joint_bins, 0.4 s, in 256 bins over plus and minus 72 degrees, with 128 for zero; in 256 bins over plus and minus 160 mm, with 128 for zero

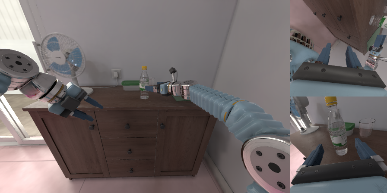R joints -45 15 -38 84 66 32 100, 645 -66 906, 76 63 -17, 64 -77 0, 94. L joints 21 -17 26 88 16 80 -137, 392 184 889, 43 -48 -77, 50 -58 64, 45. Torso joints 161. Camera 64 -2 1099, 91 -2 -41, -2 -100 0

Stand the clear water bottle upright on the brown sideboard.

126 123 127 131 123 128 130 254 128 128 128 128 128 128 128 123 128
